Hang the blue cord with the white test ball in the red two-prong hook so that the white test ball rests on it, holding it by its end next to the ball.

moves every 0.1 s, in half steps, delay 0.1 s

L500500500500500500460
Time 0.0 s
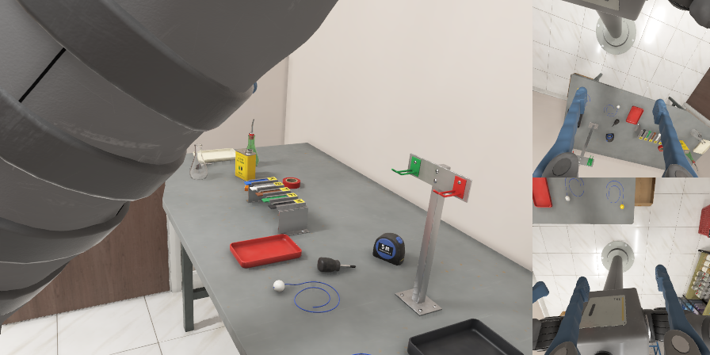C521 R484519362500600500555500417124e506483286 L450523411500600500445500583124e402493469

L509510508500500500460
L525528520500502500460
L545552534
L562570547500502500460
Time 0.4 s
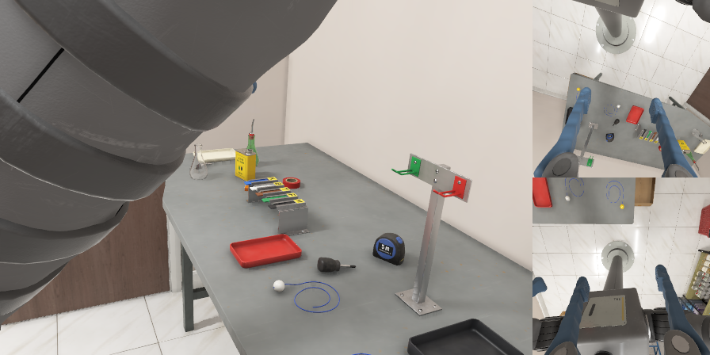C521 R484519362500600500555500417124e506483286 L453526413500600500445500584098e402494470

L571584555500502500460
L576588559500502500460
L576592559501502498461
L577592557
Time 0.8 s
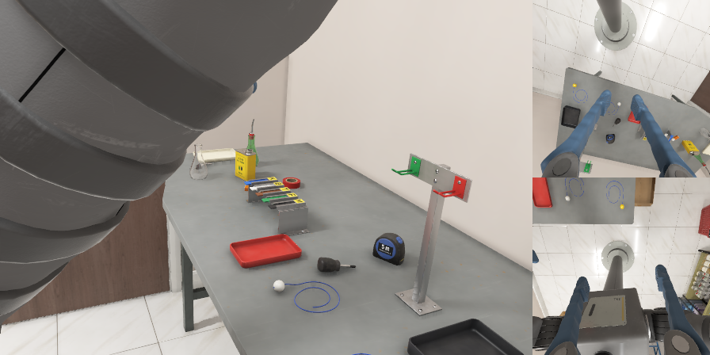C521 R484519362500600500555500417124e506483286 L465540422499600500446500584034e406502474

L576592556501502498500
L574592558
L574594558
L573596556501502498500
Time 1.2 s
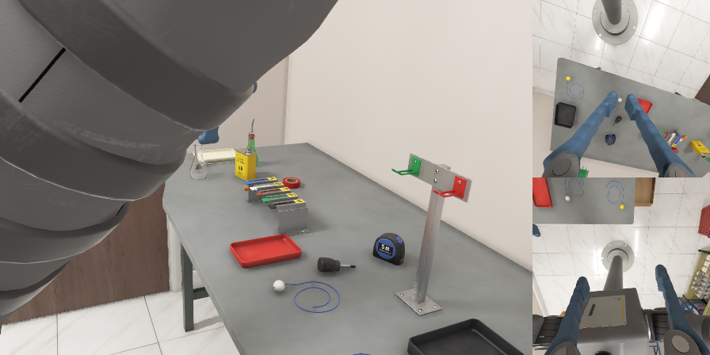C521 R485519362500600500555500417124e506483286 L477555432499600500447500585016e410510477

L574598555
L573598553501502498500
L570600554e535560505
L568600552500502497500
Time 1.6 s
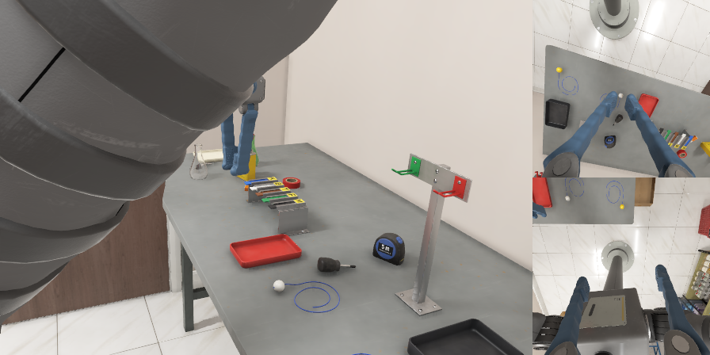C521 R484519362500600500555500417124e506483286 L490572441499600500448500585016e416518478

L567602551
L566604548501502498500
L565606547501502498500
L562608547
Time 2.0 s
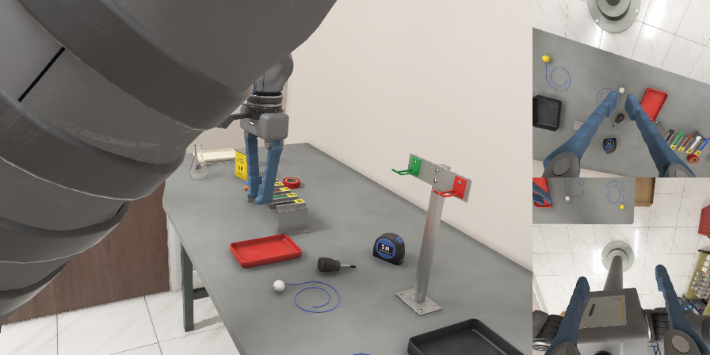C521 R484519362500600500555500417124e506483286 L501590450499600499448500586016e422528478

L560610546501502498500
L557610544
L555612540503502497500
L552616537
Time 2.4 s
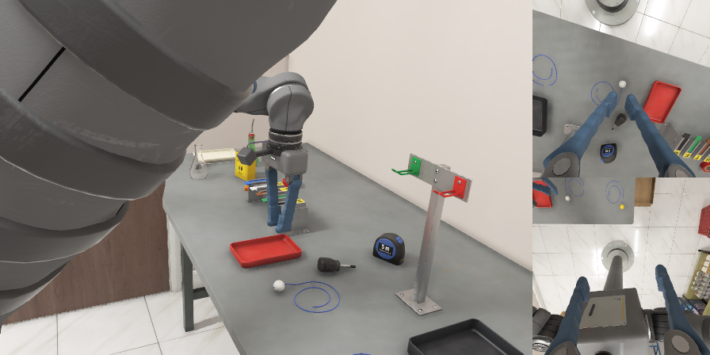C521 R485519362500600500555500417124e506483286 L511608457499600500450500586016e429538476

L545612534500502497500
L539600529500502497500
L529582521
L521564515503502497500e517544485
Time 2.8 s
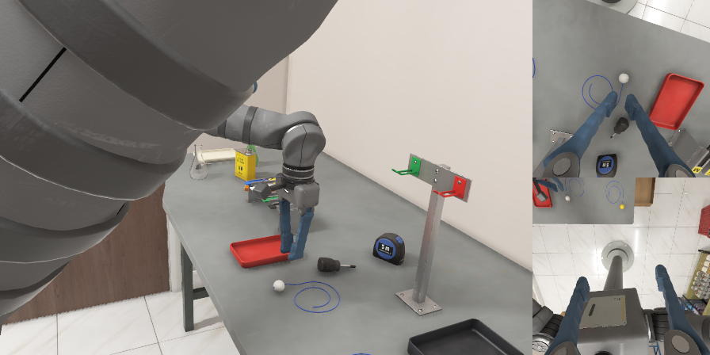C521 R485519362500600500555500417124e506483286 L518627463499600499451500587016e436548471

L515542507
hold
hold
hold
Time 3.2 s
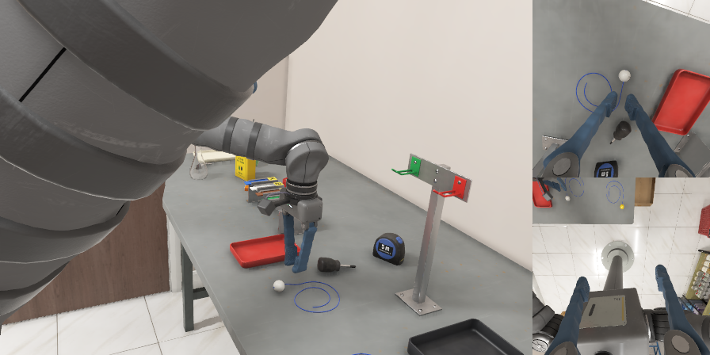C521 R484519362500600500555500417124e506483286 L520634465500600500451500587016e438554469

L500500500
hold
L502502501
L503512503
L503524503
L503536503
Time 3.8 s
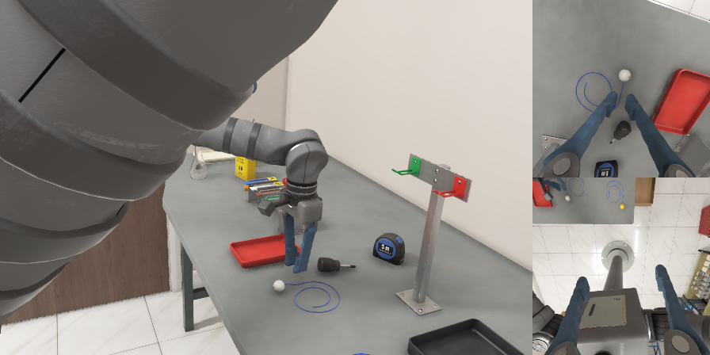C521 R484519362500600500555500417124e506483286 L521634465500600500451500587016e438555469

L503544503
L503544503
L502540501
L500532500
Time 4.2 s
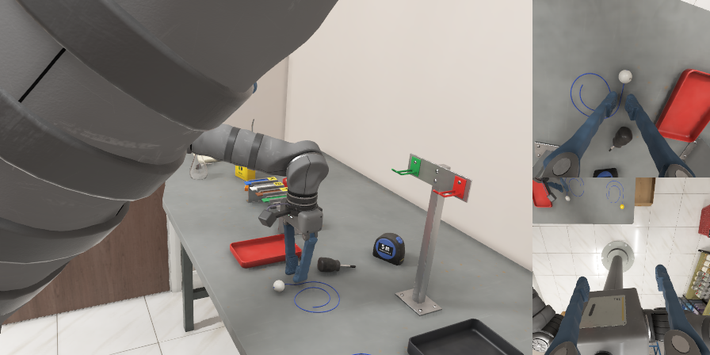C521 R485519362500600500555500417124e506483286 L521641465500600500451500587016e439558468

L500524500
hold
hold
L500502500
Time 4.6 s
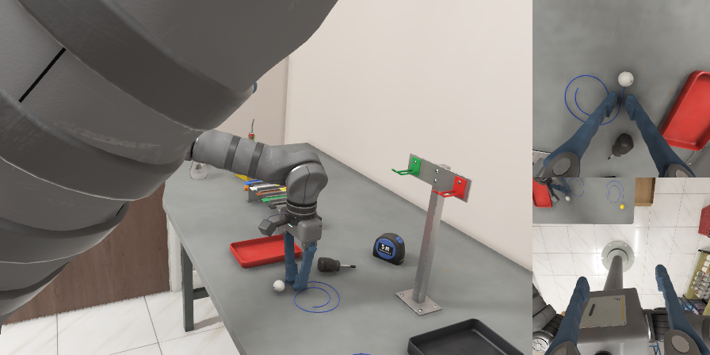C521 R485519362500600500555500417124e506483286 L521645465500600500451500587016e440561467

hold
hold
L500500500499500502484
hold
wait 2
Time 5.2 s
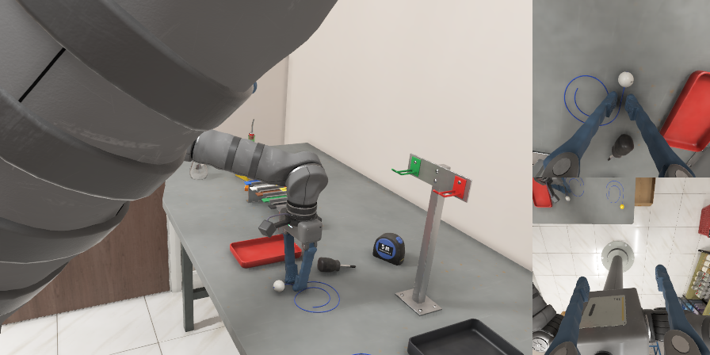C521 R484519362500600500555500417124e506483286 L521646465500600500451500587013e440561467

hold
hold
L500488500499484502500
L500472497496468505500
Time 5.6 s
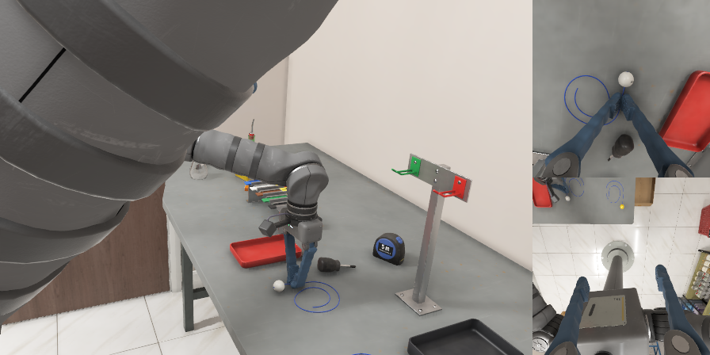C521 R485519362500600500555500417124e506483286 L521646465499600500451500587000e440561466

L501454496495456506500
L502442494494452508500
L506436492494452508500
L508436491491450508500
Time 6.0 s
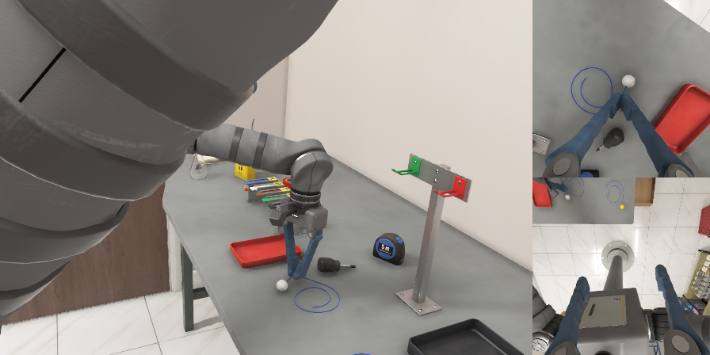C521 R484519362500600500555500417124e506483286 L521638465496600496431500573000e441558466

L508436486491452508500
L510436485491452505500
L512436482491452505500
L512438482491452505500
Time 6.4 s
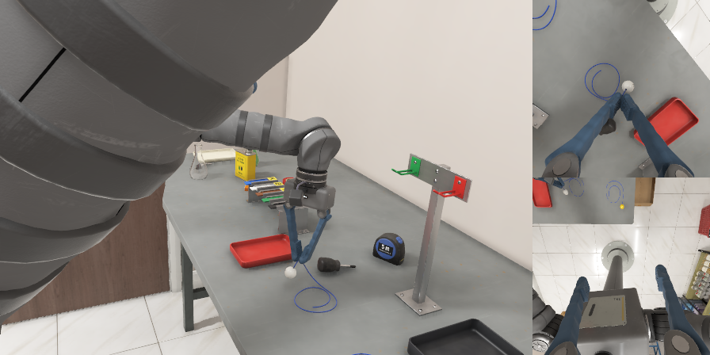C521 R485519362500600500555500417124e506483286 L523627462495599490413500550000e443553465

L515438479491452505500
L516438477489452504500
L519440477490452502500
L520442475490452502500
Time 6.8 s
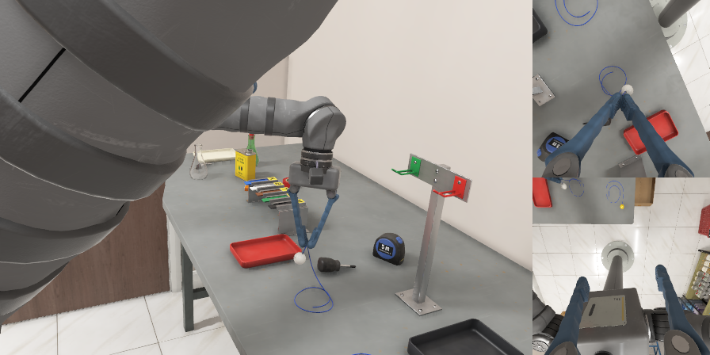C521 R484519362500600500555500417124e506483286 L525616459496598483403500523000e445549464

L521442474489452501500e500490500
L521442471489452501500e499494502
L523444472488452498500
L524446470490452500500
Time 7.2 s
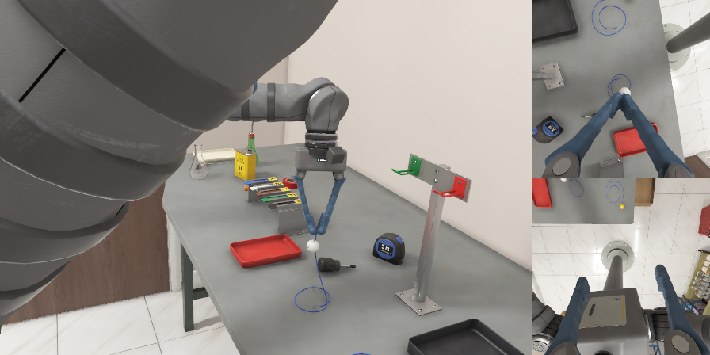C521 R484519362500600500555500417124e506483286 L529606454501597476400500495000e445546463

L525446472488452498500
L527446470490450497500
L527446470490450497500
L528446469491452495500
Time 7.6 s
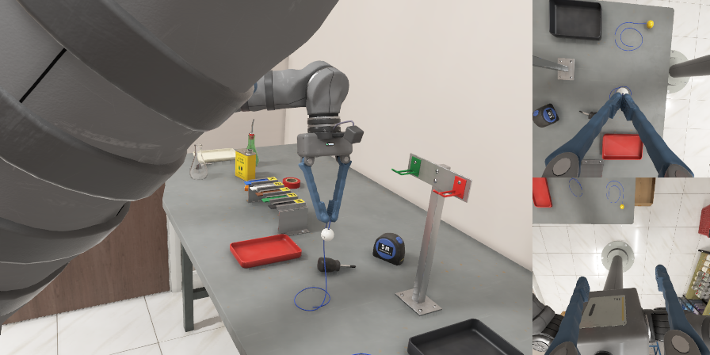C521 R485519362500600500555500417124e506483286 L534597449510596472406500466000e444545464

L530448470491452495500
L531448468489452494500
L531450468491452492500
L531450468491452492500
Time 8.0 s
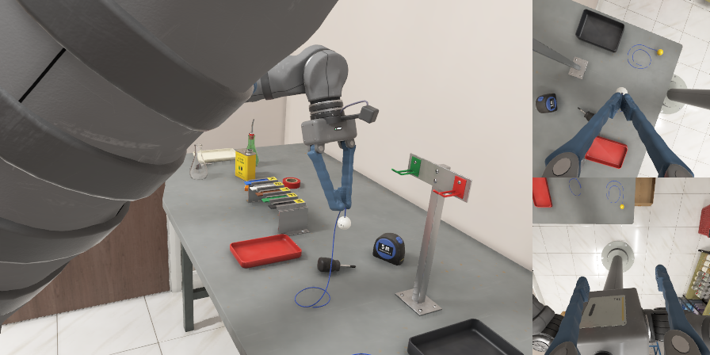C521 R485519362500600500555500417124e506483286 L539588444521594471419500441000e443544465

L532452470493452492500
L535450469492450491500
L536452468493450492500
L536452468493452489500
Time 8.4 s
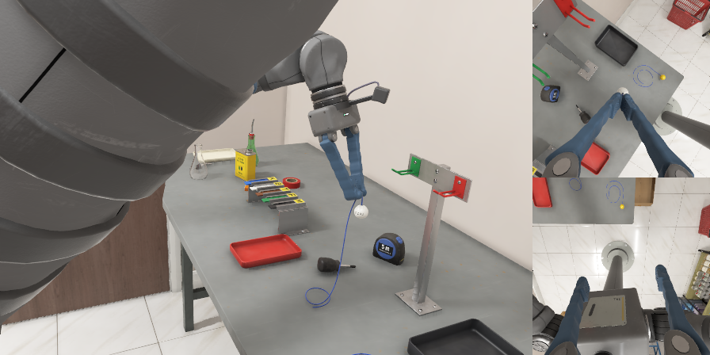C521 R485519362500600500555500417124e506483286 L544580439533591475439500420000e443544465

L538452469495452491500
L538452472496452489500
L538454472496452489500e520492478
L541454471496452489500e524490473
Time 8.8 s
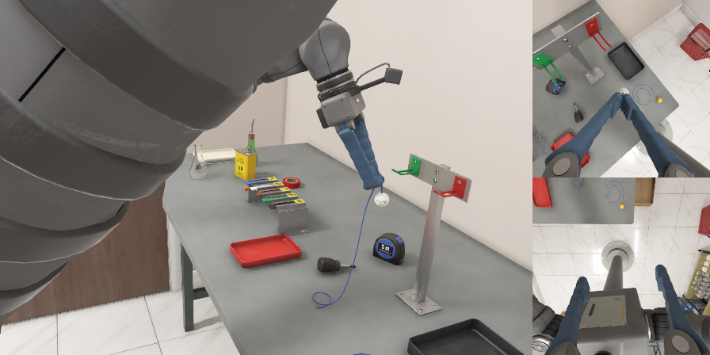C521 R484519362500600500555500417124e506483286 L551572434544588483464500407000e445542463

L541456474498450490500e529486467
L544458477499450489500
L542462483499450489500
L540468491502452488500
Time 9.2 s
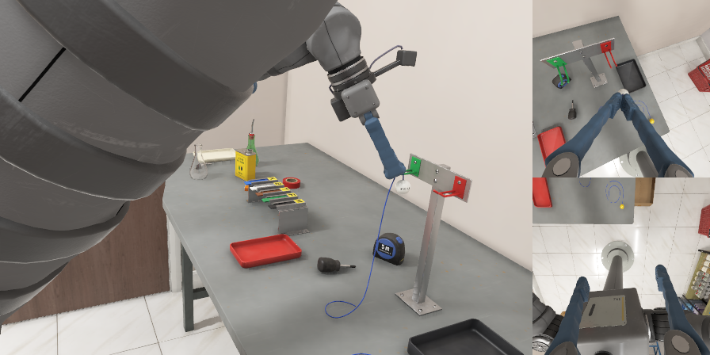C521 R485519362500600500555500417124e506483286 L558564429552586496492500400000e450540458

L532476498500456490500
L526484500502462491500
L516490503
L509494502501488496500
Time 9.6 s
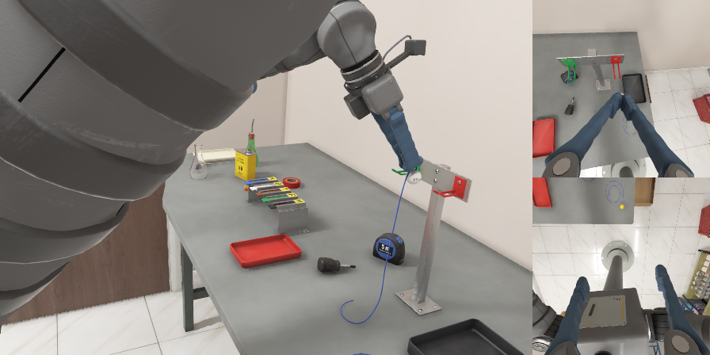C521 R485519362500600500555500417124e506483286 L563560429556583510517500402000e454536452

hold
hold
hold
hold
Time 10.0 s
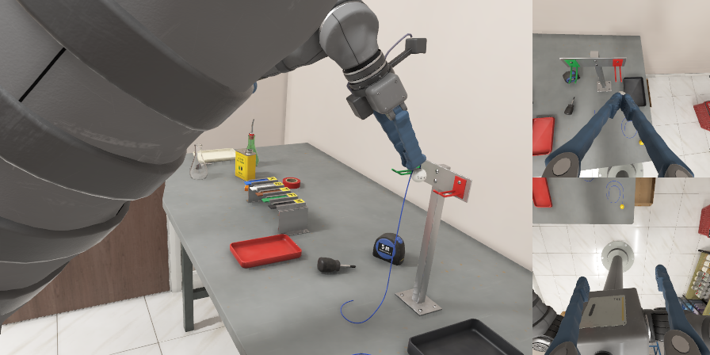C521 R484519362500600500555500417124e506483286 L564560429556582512521500402000e455536451

hold
hold
hold
hold
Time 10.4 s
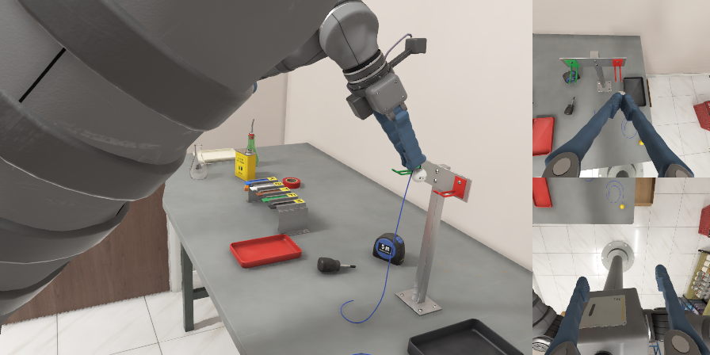C521 R485519362500600500555500417124e506483286 L564560429556582512520500402000e455536451

hold
hold
hold
hold
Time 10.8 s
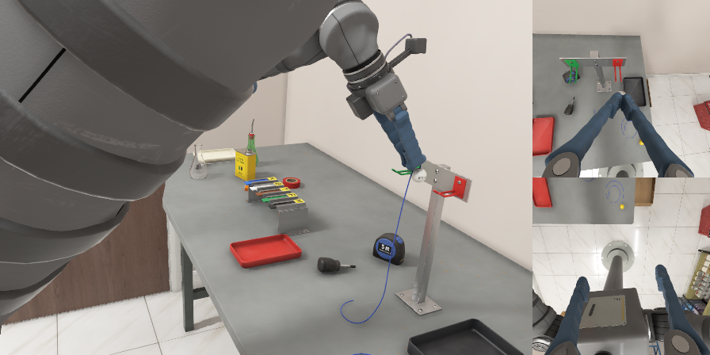C521 R485519362500600500555500417124e506483286 L564560429556582512520500402000e455536451

hold
hold
hold
hold
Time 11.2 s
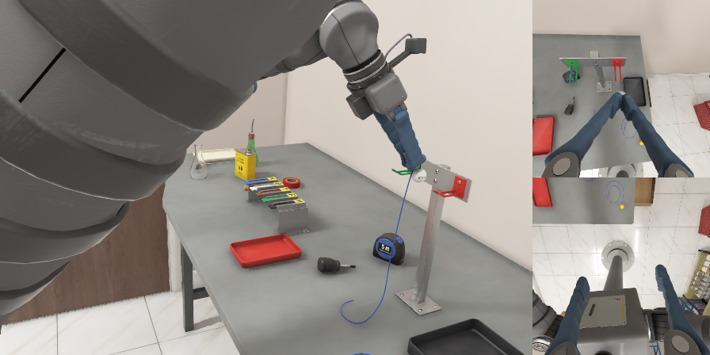C521 R485519362500600500555500417124e506483286 L564560429556582512520500402000e455536451

hold
L525506510502500501500
L549512522
L565516527
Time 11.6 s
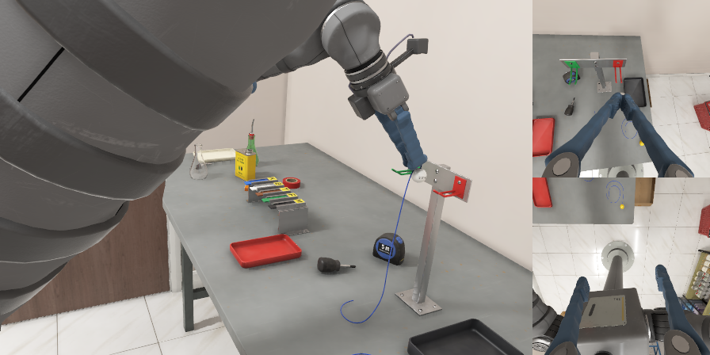C521 R484519362500600500555500417124e506483286 L566560430556582512520500402000e455536451

L565516527
L557516525
L549518522
L540520517
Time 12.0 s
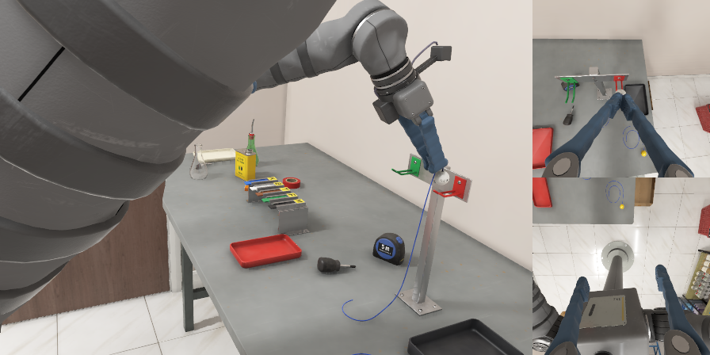C521 R484519362500600500555500417124e506483286 L576563435555583512520500402000e461535441

L530520511
L518518507
L506518502
L490514497
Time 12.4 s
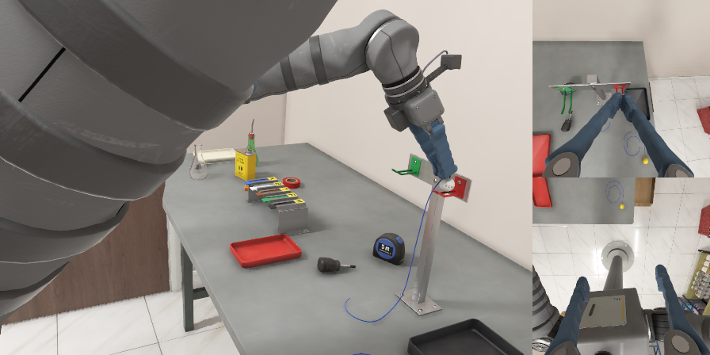C521 R485519362500600500555500417124e506483286 L581567436556582512520500402000e464535434

L475512490500500497500
L464514487503500490500e463528581
L461520484504500483500e450532593
L466532485506500474500e443538596
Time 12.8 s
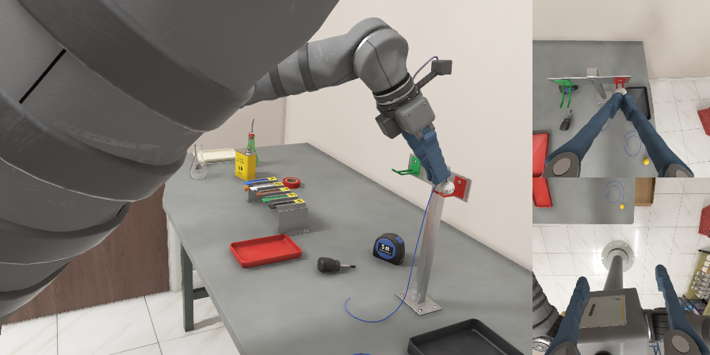C521 R485519362500600500555501417124e506483286 L577569435559580513521501402000e461538441

L471540485505500468500e444540586
L480544489505500465500e448542571
L491544492505502465500e455540556
L503540500505502465500e465536541
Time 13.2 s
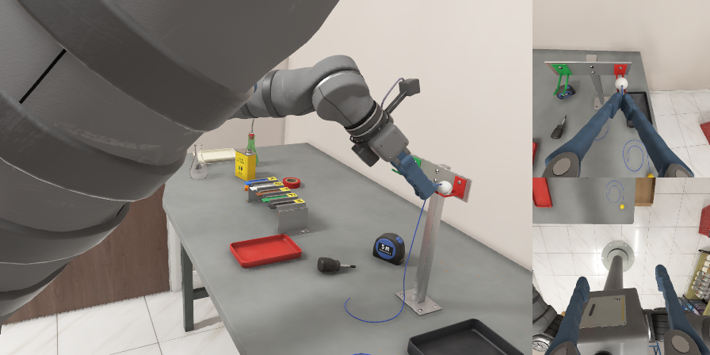C521 R484519362500600500555501417124e506483286 L573575433572567517522501402000e452545456

L513538503506502467500e475536528
L522532508505502468500e483536517
L528528510505502471500e491520508
L534520512506500474500e501482498
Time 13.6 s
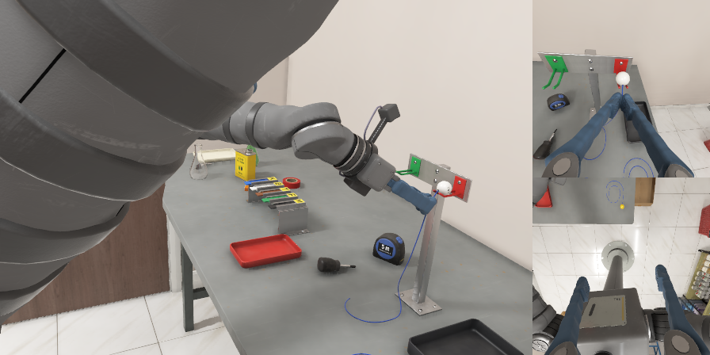C521 R484519362500600500555500417124e506483286 L575581434584551518521500402000e447551461

L537514515505500478500e512442489
L537506515e517442483
L533500516e515464481
L523498513e510488488
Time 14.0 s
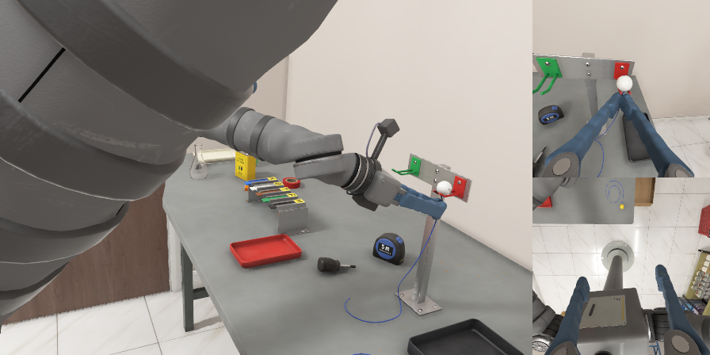C521 R484519362500600500555500417124e506483286 L581584436589541519521501402000e448546460

Le505496494
hold
L500500500
hold
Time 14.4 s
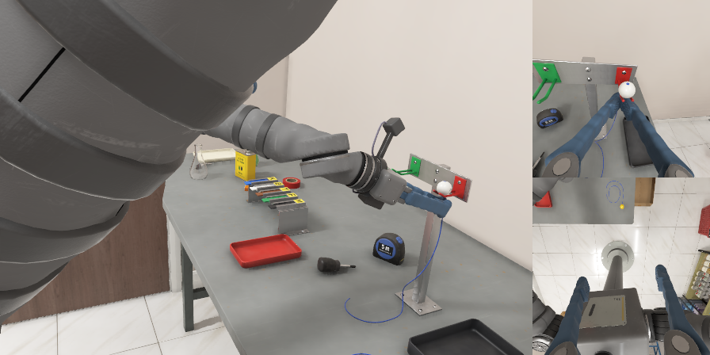C521 R484519362500600500555500417124e506483286 L583583437589541519521500402000e450544458

hold
hold
hold
hold
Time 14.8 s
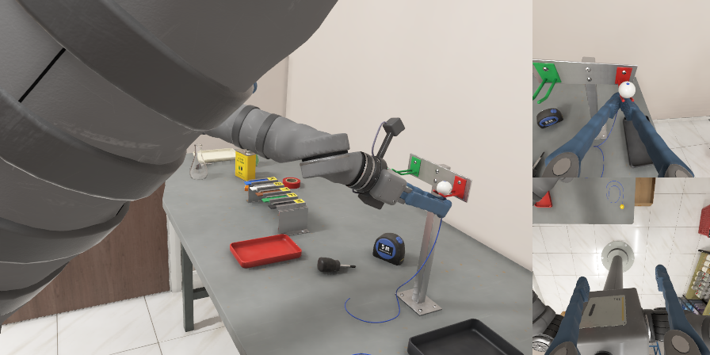C521 R485519362500600500555500417124e506483286 L583583437589541519521500402000e450544458

hold
hold
hold
hold
